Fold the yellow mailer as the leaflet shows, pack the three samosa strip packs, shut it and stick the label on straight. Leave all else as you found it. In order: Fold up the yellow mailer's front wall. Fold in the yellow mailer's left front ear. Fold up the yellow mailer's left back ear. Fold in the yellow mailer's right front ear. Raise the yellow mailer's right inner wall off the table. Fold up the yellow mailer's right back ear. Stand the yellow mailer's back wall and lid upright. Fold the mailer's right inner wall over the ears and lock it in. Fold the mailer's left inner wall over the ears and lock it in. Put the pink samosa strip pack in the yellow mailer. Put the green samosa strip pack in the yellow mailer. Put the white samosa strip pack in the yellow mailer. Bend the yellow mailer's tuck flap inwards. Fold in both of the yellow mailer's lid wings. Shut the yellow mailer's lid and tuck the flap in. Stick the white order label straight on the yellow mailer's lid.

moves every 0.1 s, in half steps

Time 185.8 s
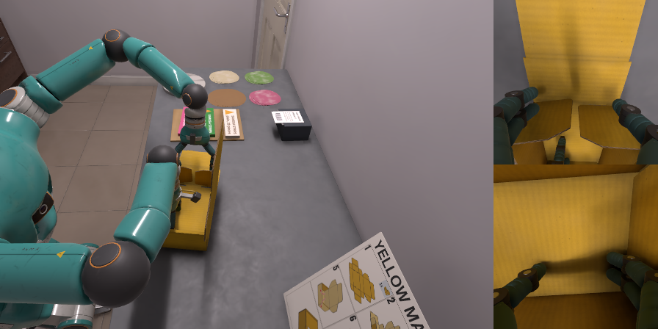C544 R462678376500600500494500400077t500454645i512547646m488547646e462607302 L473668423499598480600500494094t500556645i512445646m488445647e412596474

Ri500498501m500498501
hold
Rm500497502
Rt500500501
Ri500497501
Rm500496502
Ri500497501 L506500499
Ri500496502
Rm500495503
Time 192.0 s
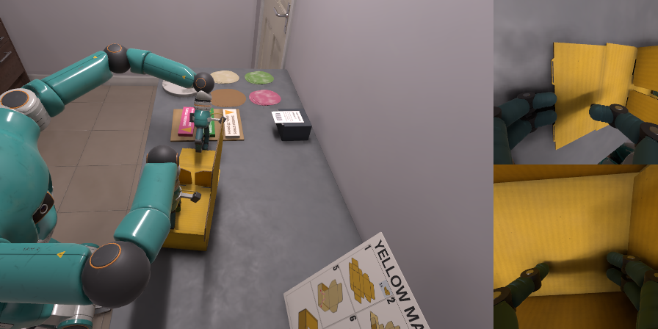C544 R462677376500600500494500400073t500457645i512547646m488547646e462607302 L474674449500587451495451413036t500524629i512471633m488471632e402614490

L499464468489502495500i500512496m500512496
L498466463494502494500i500513496m500513497
L497468455500500493500m500511498
L496476449502500494500i500508499m500508500e494478498
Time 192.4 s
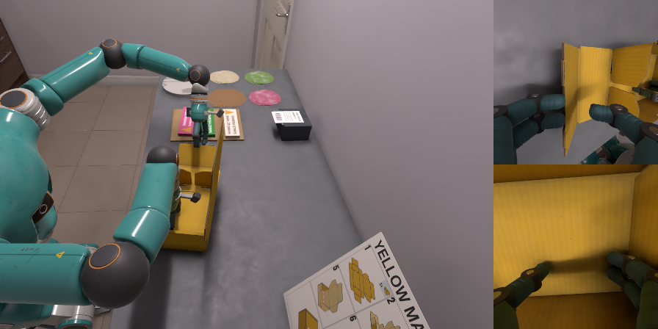C544 R462677375500600500494500400073t500458645i512548646m488548646e462607302 L474665443505586450492450414024t500524629i512482628m488483627e399611491

L496482445500502493500e494482498
L496488445498500492500i500500502m500499504e496488499
L496496445497500493500i500497502m500495505e499490497
L495504446499500497500i500495502m500493506
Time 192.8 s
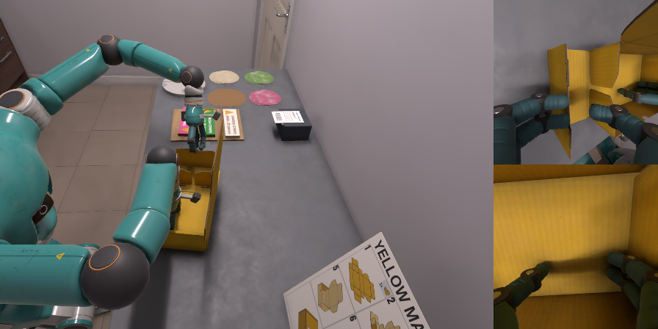C544 R462677375500600500494500400073t500457645i512547646m488547646e462607302 L473662432510586450488451414021t500524629i512484629m488487627e399608490

L496518459506498499500i500494502m500491506
L501530477510498499500i500495502m500490506
L505534503510498499500i500496501m500493503
L504538529507498500500m500495501
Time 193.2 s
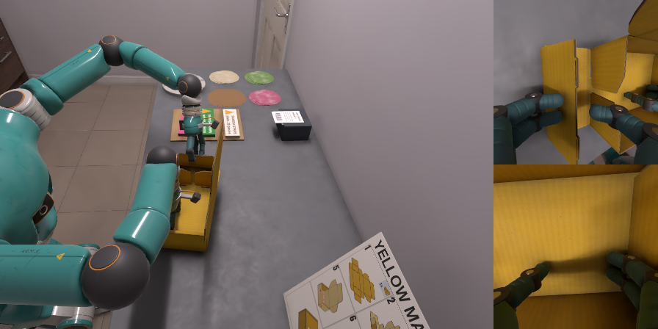C544 R462677375500600500494500400073t500457645i512547646m488547646e462607302 L473668429510589456489457410030t500524629i512478631m488476633e401607489

L505536547502500501500
L508530553494500501500m500500499
L508522546493500500500m500502498
L504518537496500499500
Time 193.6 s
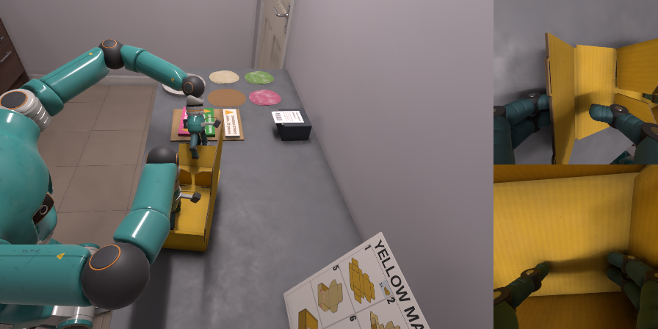C544 R462677375500600500494500400073t500457645i512547646m488548646e462607302 L474673439510588454489455412031t500524629i512477631m488475632e398612491

L504510519497500501500
Lm500501499
L503502499
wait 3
Lt500496500i500505500m500505500
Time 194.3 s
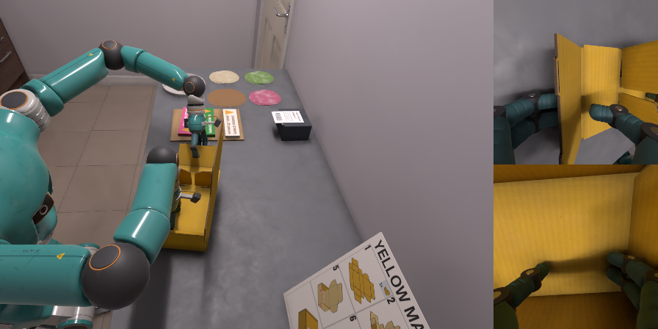C544 R462677375500600500494500400073t500457645i512547646m488548646e462607302 L474674441510587453489454412030t500524629i512477631m488477630e398613492

hold
Lt500496500i500505500m500505500
Lt500497500i500505500m500505500
Li500505500m500505500
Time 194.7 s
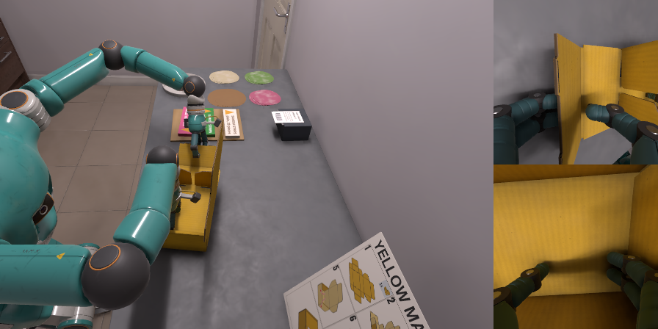C544 R462677375500600500494500400073t500457645i512547646m488548646e462607302 L474674441510587453489454412020t500519629i512483631m488482630e398613492

Lt500498500i500505500m500505500
Lt500497500i500505500m500505500
Lt500496500i500505500m500505500
Lt500496500i500500499m500505500
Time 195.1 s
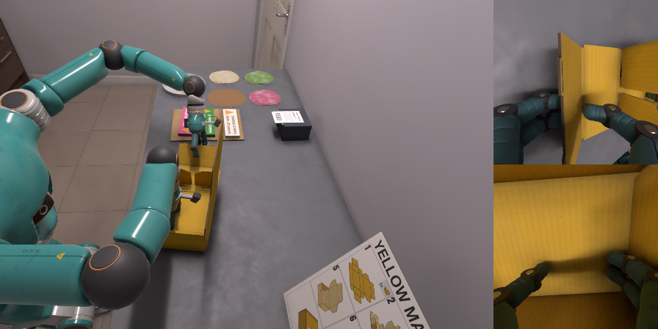C544 R462677375500600500494500400073t500457645i512547646m488548646e462607302 L474674441510587453489454412011t500516629i512488631m488488631e398613492

Lt500496500i500499500m500505500
Lt500496500i500498500m500505500
Lt500496500m500501500
Lt500496500m500499500
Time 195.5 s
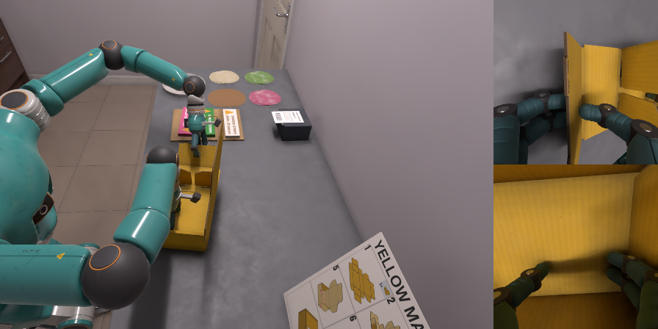C544 R462677375500600500494500400073t500457645i512547646m488548646e462607302 L474674441510587453489454412006t500512630i512487631m488492631e398613492

Lt500496500
Lt500496500
Lt500498500m500501500
Lt500497497i500504498m500505497
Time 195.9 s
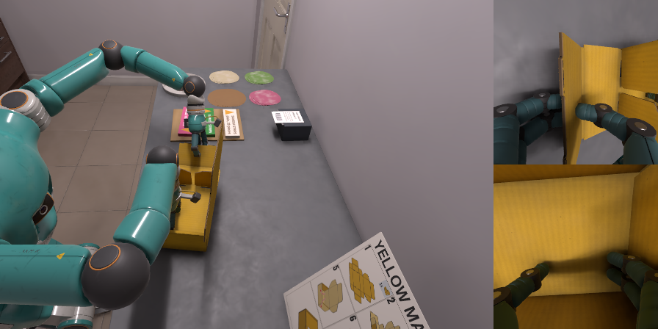C544 R462677375500600500494500400073t500457645i512547646m488548646e462607302 L474674441510587453489454412002t500508630i512487631m488490631e398613492

Lt500492493i500509495m500510494
Lt500488490i500512493m500513492
Li500509495
L502498501503500499500t500487491i500509496
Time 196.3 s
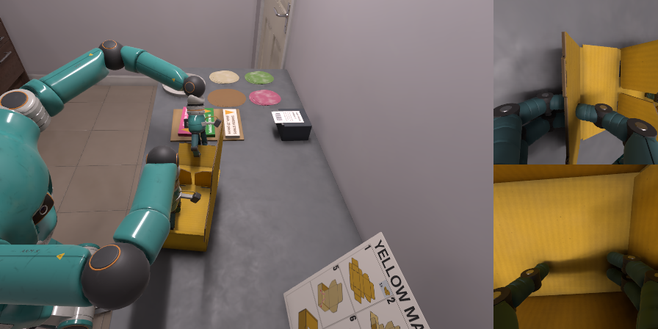C544 R462677375500600500494500400073t500457645i512547646m488547646e462607302 L474674441510587452489453412000t500508629i512490629m488493630e398613492

L502490497510500499500m500511494
L504478491517498499500
L502468482524496499500t500487490
L502462475530496498500e515450474
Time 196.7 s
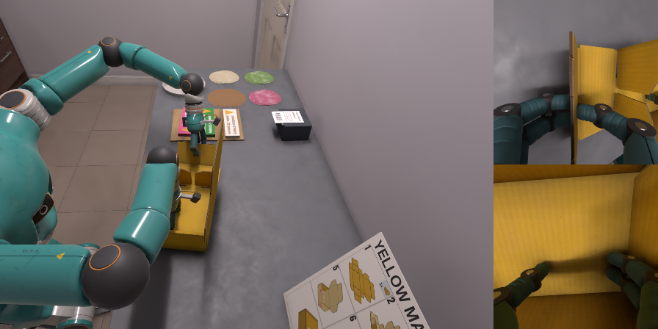C544 R462677375500600500494500400073t500457645i512547646m488547646e462607302 L474670439511591460490461408000t500507629i512491629m488493630e399608490

L501460469536496497500
L501458462538494497500
L501460455540494498500
L501462448539496499500
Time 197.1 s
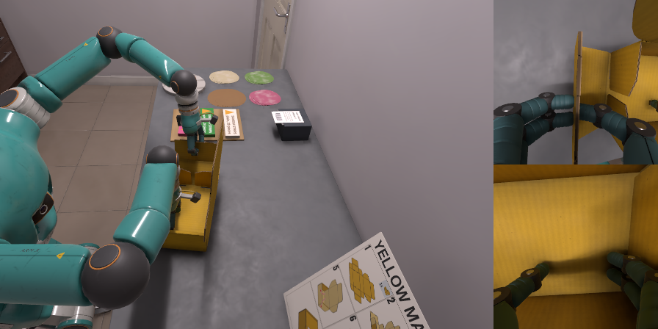C544 R462677375500600500494500400073t500457645i512547646m488548646e462607302 L474661433514598487493488401000t500507629i512492629m488492630e405596481

L500468442534496499500
L501476438530496498500
L500484435524496499500
L499490440517496499500
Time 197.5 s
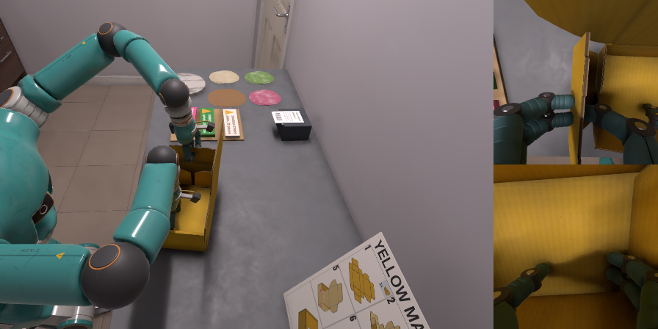C544 R462677375500600500494500400073t500457645i512547646m488548646e462607302 L473653419515598515497515401000t500507629i512492629m488491630e414588465

L501498452510498499500e520482448
L501504469504498501500
L503506485
hold
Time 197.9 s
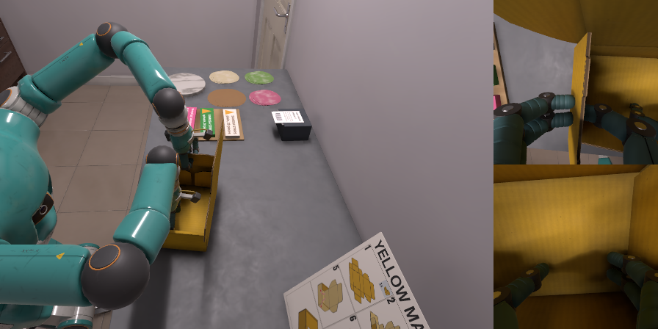C544 R462677375500600500494500400073t500457645i512547646m488547646e462607302 L473652412515597521498522402000t500507629i512492629m488491630e417585457

hold
L504510508494500501500t500492494i500504498m500509496
L504512519490500501500t500499499i500501500m500502500
L504514527486502503500t500501500i500499500m500499500
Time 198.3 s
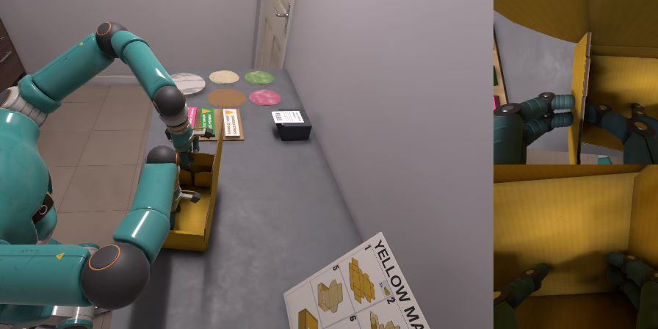C544 R462677375500600500494500400073t500457645i512547646m488547646e462607302 L473652414515597518498519402000t500508630i512492629m488491630e416586460

L504516529484502502500t500502500i500497500m500498500
L504512529484502502500t500503499i500496500m500496500
L504508529484502502500t500508500i500493500m500494500
L504504527480502501500t500515500i500485501m500486500
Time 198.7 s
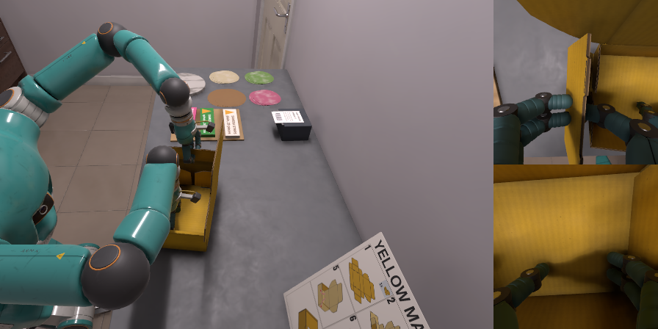C544 R462677375500600500494500400073t500457645i512547646m488547646e462607302 L473654420514599507496508400008t500512630i512487629m488487630e412590469

L503500524476502501500t500519501i500483501m500482500
L503494521473504501500i500486501
L503488521473504501500m500492500
L503470528473504497500i500497500m500498500
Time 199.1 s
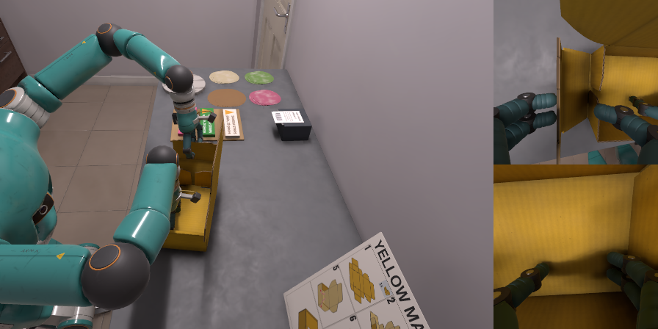C544 R462677375500600500494500400073t500457645i512547646m488547646e462607302 L473652425514598487493488401043t500530630i512471630m488470630e406594478

L504456534474504492500
L503458528480504494500t500500499
L503470521486504496500
L503484509
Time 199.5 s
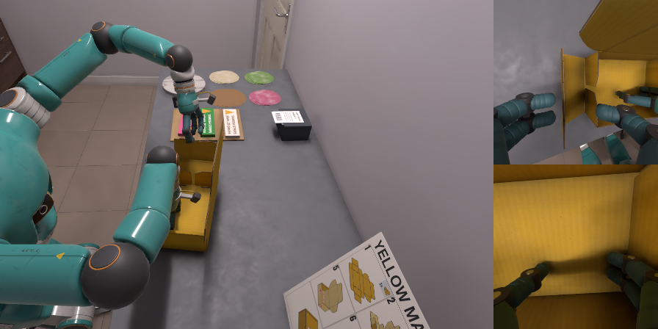C544 R462677375500600500494500400073t500457645i512547646m488547646e462607302 L473644430518594472489474404044t500531630i512470630m488470630e399596485

hold
hold
hold
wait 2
L503504502
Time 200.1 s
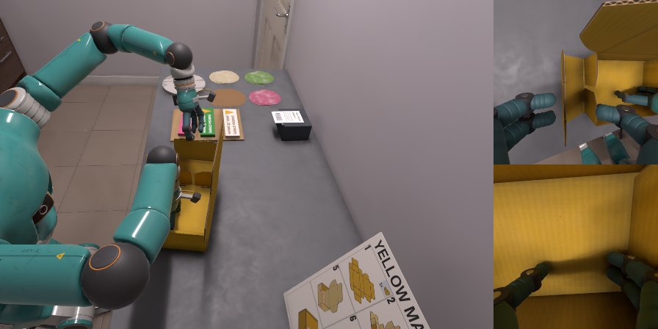C544 R462677375500600500494500400073t500457645i512547646m488547646e462607302 L473643431518594472489473404044t500531629i512470630m488470630e399596486

hold
hold
L502502501
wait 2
L506506513497500498500e490500508
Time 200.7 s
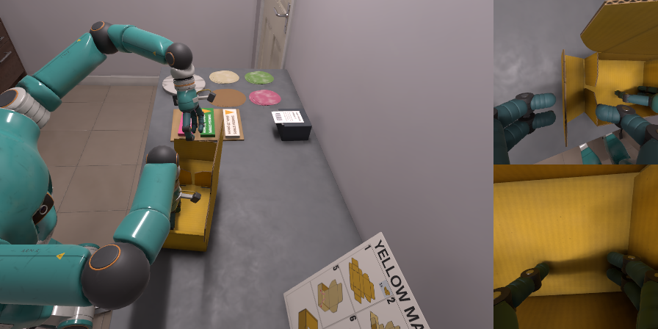C544 R462677375500600500494500400073t500457645i512547646m488547646e462607302 L473643431519594471489473404044t500531629i512470630m488470630e399596486

L508510532491502496500e478508519
L513518559482504491500
L516528578476506489500
L514540565472506491500
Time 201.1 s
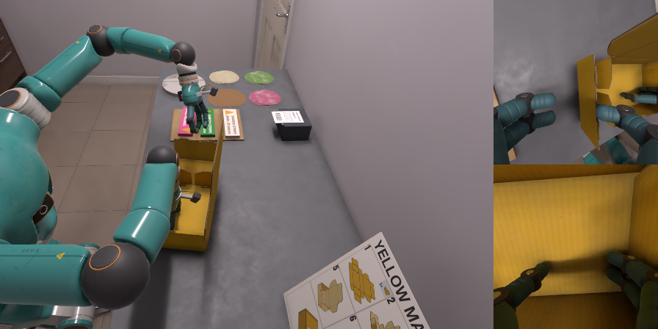C544 R462677375500600500494500400073t500457645i512547646m488547646e462607302 L475647442523589460484463408044t500531629i512470630m488470630e392601492

L513554538471508497500
L509566511470508502500
L507570493471508504500
L505552474478508504500
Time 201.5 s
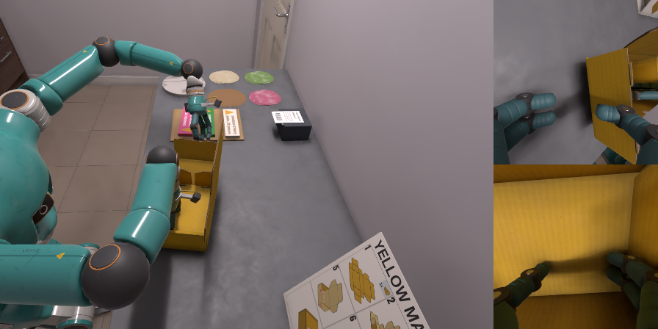C544 R462677375500600500494500400073t500457645i512547646m488548646e462607302 L477661445519576438479442422044t500531629i512470630m488470630e392612495

L505528460483506503500
L501504448e514502493
L498490438494500501500e510490492
L498484434494500501500e514490490
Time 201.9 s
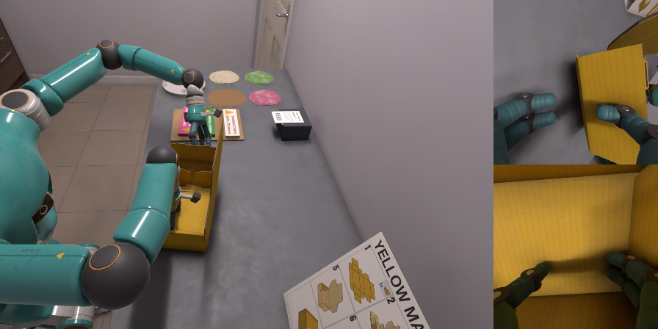C544 R462677375500600500494500400073t500457645i512547646m488547646e462607302 L476661432517572433478436426044t500531629i512470630m488470630e395613494

L501486433494502501500e518494488
L501486433496502499500e518494488
L498490434494502501500e519494486
L496502442
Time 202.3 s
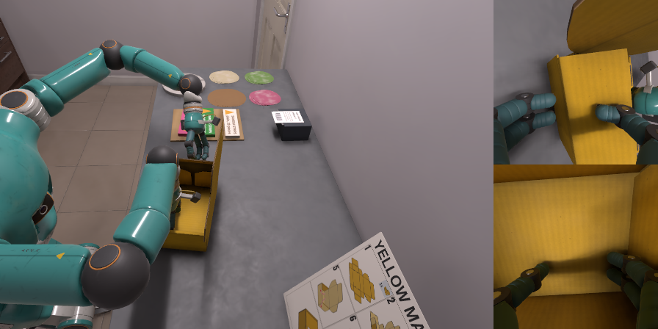C544 R462677375500600500494500400073t500457645i512547646m488547646e462607302 L476658418516569430477433429044t500531629i512470630m488470630e399612491

L491514453500500500500
L488522463506498499500t500501501
L490528472512496496500
L496530481524492492500
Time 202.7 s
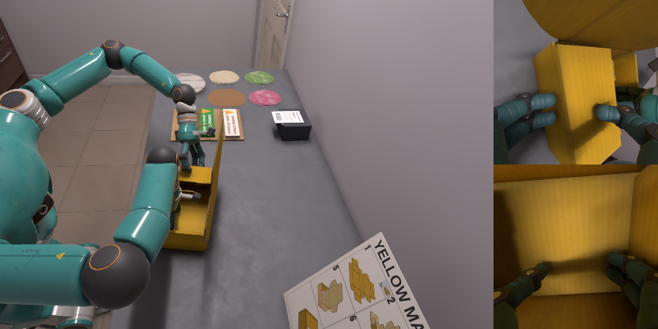C544 R462677375500600500494500400073t500457645i512547646m488547646e462607302 L474662410518572433477437426044t500531630i512470630m488470630e401611490

L506528487537488491500
L511526491544484488500
L514526493547482488500
L515528496549482487500e535434437
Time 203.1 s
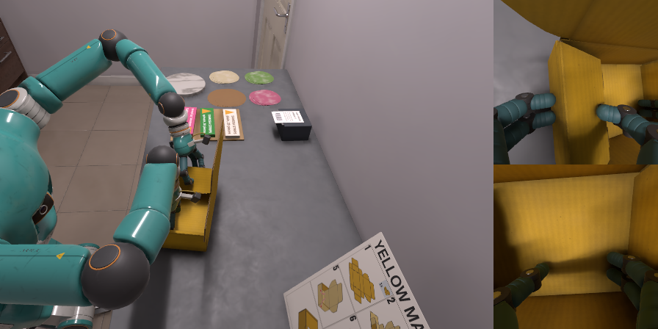C544 R462677375500600500494500400073t500457645i512547646m488547646e462607302 L476668408532588465483469406045t500532630i512470630m488470630e405600482

L517528497547480488500t500499500
L518526498544480488500
L517526499539482488500
L513520502530488491500
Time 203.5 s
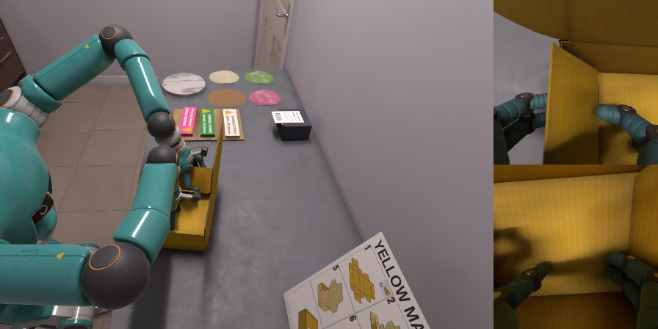C544 R462677375500600500494500400073t500457645i512547646m488547646e462607302 L479674408543590498495501400045t500532630i512470630m488470630e414590467

L509514501518492495500t500499500
hold
L503504502503498499500
Lt500499500
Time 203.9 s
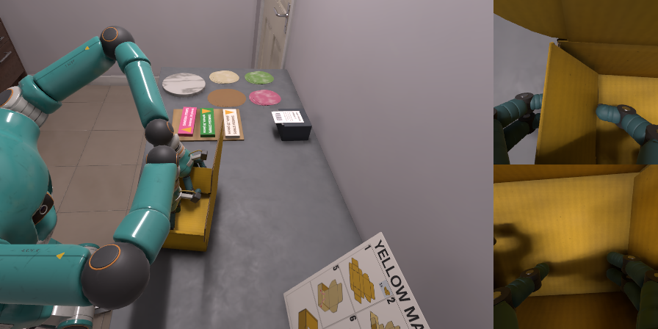C544 R462677375500600500494500400073t500457645i512547646m488547646e462607302 L479675409544590505498506400045t500532630i512470630m488470630e417589462

hold
Lt500498499i500504500m500504500
L503502502497502501500t500499500i500505500m500505500
L503500502494502498500i500505500m500505500
L504500505492502497500t500498500i500500501m500500501
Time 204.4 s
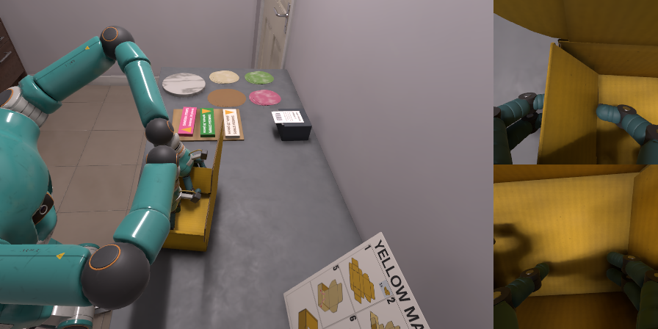C544 R462677375500600500494500400073t500457645i512547646m488547646e462607302 L480674409545589503497505400042t500532630i512473631m488473631e416590463

L505500503492504497500t500492497i500503499m500503499
L505500503491504499500t500487495i500507497m500507497
L504500505491504499500t500491497i500505498m500505498
L502502504t500494498i500506498m500506498
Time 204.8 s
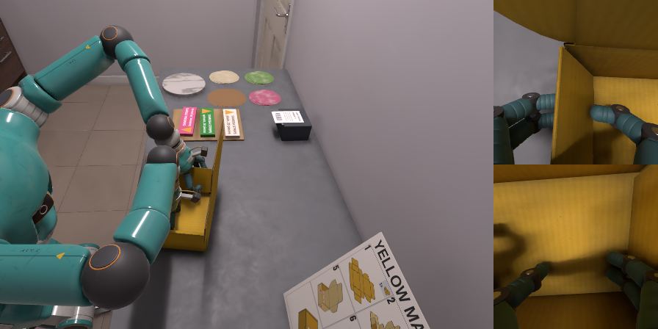C544 R462677375500600500494500400073t500457645i512547646m488547646e462607302 L480674410546588496494498400030t500524628i512477629m488477629e414591467

L504502505497502498500t500495500i500505499m500506499
L503502507t500494499i500506499
L504504508498500499500t500492498i500506499m500506499
L504504508t500491496i500507498m500507498
